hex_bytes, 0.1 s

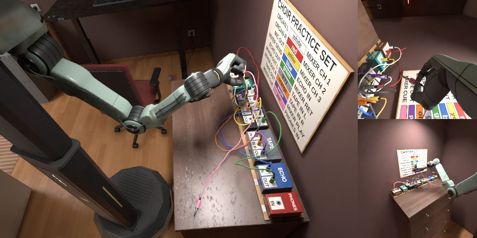R 189 562 675, 81 57 13, 8 -32 94, 0, tips 23 44 128, 25 69 130, 8 54 75, -13 51 68. Base. Camera 797, -9 76 65, 99 12 0

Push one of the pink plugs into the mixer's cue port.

7CA7A08317B27A4779FF1800800800800800800800800800800800800800800800
